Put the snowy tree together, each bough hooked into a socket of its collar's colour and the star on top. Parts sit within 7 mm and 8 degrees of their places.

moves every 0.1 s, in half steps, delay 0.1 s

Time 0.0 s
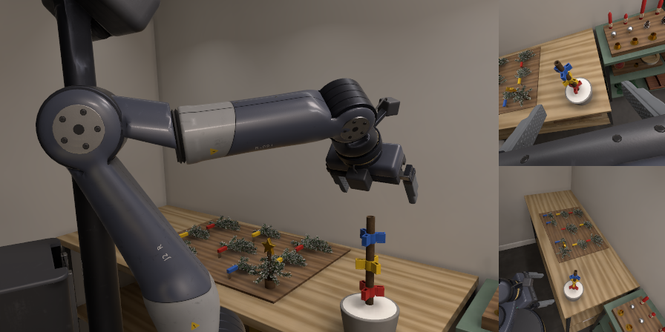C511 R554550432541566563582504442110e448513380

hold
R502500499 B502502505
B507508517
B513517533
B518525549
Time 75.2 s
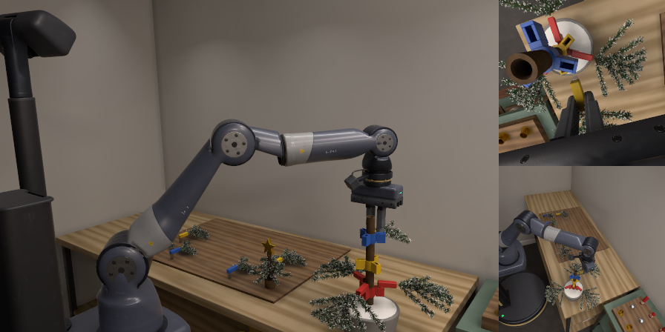C511 R573594491500600500424500565011e489533484

R500500483
hold
R498498501
hold
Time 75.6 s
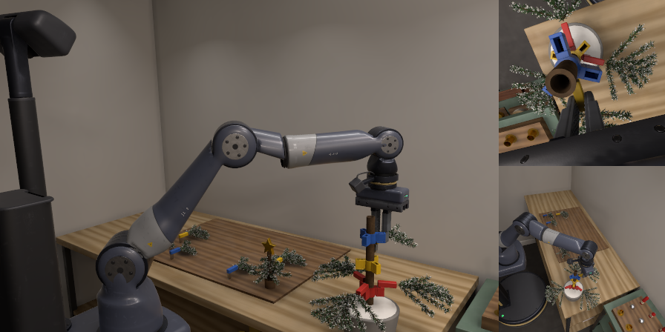C511 R573594488500600500424500565011e489533483

hold
R496500499499500498500
R493502498
R493504498501498497500
R495510498
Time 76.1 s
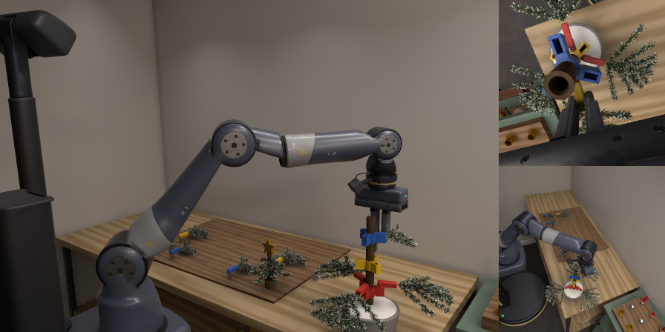C511 R573594488501600500424501565011e488532483

R497512499500500500500
R497516499
R498520501
R498520501
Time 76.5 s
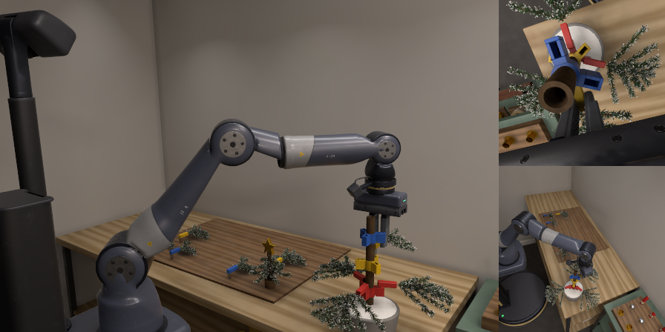C511 R572597487501600500424501565011e488532483

R498520501
R500516500
R500508500
hold
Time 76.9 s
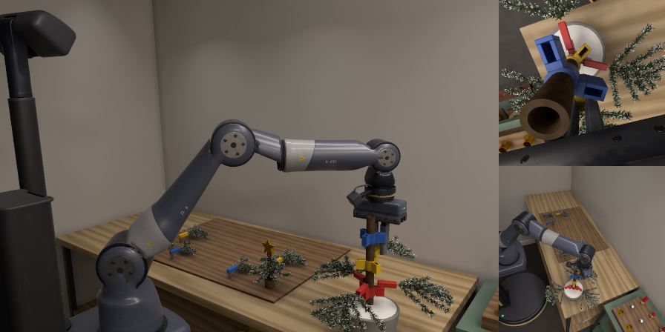C511 R572601487501600500424501565011e488532483

hold
R498500501500500500519
hold
R498498501
R500494500
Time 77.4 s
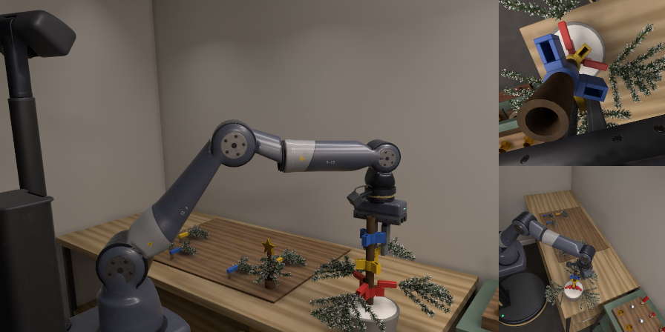C511 R572602487501600500424501565024e488532483

R500482500
R496468501
R488460515
R477458531498500501500
